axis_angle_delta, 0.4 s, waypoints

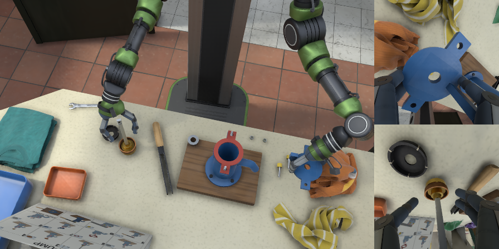R 502 -265 71, 39 32 -86, -57 82 5, 72, tips 0 -45 145, 12 44 147, -12 44 146. L 551 370 160, 12 -17 -98, 48 -85 20, 66, tips 0 43 143, 12 -41 145, -12 -39 145. Camera 1038 64 1277, -45 -8 -89, -18 98 1

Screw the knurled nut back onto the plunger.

right position: -3.2 4.6 3.2; rotation: -0.27 0.01 0.96 2.2; gripper: 4.7; thumb: 0.0 1.6 -0.1; index: 0.0 -1.3 -0.1; middle: 0.0 -1.4 -0.1
left position: -0.1 0.0 0.2; rotation: 0.23 -0.96 -0.16 0.1; gripper: 5.1; thumb: 0.0 -2.9 -0.6; index: 0.0 2.1 -0.2; middle: 0.0 1.4 -0.1
